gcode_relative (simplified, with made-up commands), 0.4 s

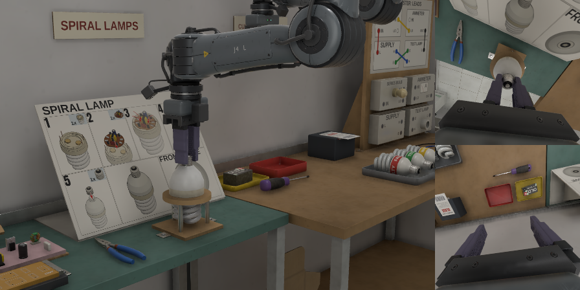R 604 -218 339, 0 0 -100, 0 100 0, 94. L 400 248 159, 1 0 -100, 21 -98 0, 25. Base. Camera -459 988 415, 70 -68 -20, -70 -72 0

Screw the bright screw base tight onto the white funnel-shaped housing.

T2 G91 G1 X2.4 Y1.1 Z2.9 A-0.1 B0.1 C0.0 S79.0
